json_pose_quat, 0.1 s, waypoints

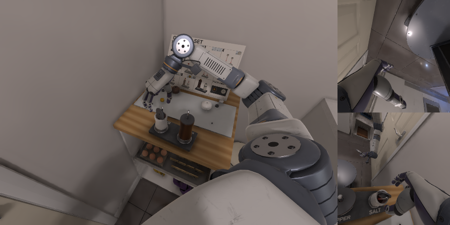R 454 -257 1036, 0 0 -100, 12 99 0, 67, tips 15 6 124, 23 88 125, 6 88 125, -10 40 66, -21 39 60. L 117 216 583, -98 2 -21, -19 -46 87, 96, tips 15 12 123, 21 -106 124, 4 -106 125, -13 -107 122, -28 -104 102. Base. Head -37 47. Camera 113 -48 1413, 55 -41 -73, -60 -80 0
{"right": {"position": [0.454, -0.257, 1.036], "rotation": [0.001, 0.062, 0.998, 0.002], "gripper": 0.067, "thumb": [0.015, 0.006, 0.124], "index": [0.023, 0.088, 0.125], "middle": [0.006, 0.088, 0.125], "ring": [-0.010, 0.040, 0.066], "little": [-0.021, 0.039, 0.060]}, "left": {"position": [0.117, 0.216, 0.583], "rotation": [0.320, 0.659, -0.412, -0.542], "gripper": 0.096, "thumb": [0.015, 0.012, 0.123], "index": [0.021, -0.106, 0.124], "middle": [0.004, -0.106, 0.125], "ring": [-0.013, -0.107, 0.122], "little": [-0.028, -0.104, 0.102]}, "base": [0.000, 0.000, 0.000], "head": [-0.645, 0.820]}

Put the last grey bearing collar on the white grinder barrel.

{"right": {"position": [0.454, -0.257, 1.048], "rotation": [0.001, 0.061, 0.998, 0.001], "gripper": 0.066, "thumb": [0.016, 0.006, 0.124], "little": [-0.021, 0.040, 0.060]}, "left": {"position": [0.118, 0.216, 0.583]}, "head": [-0.651, 0.822]}
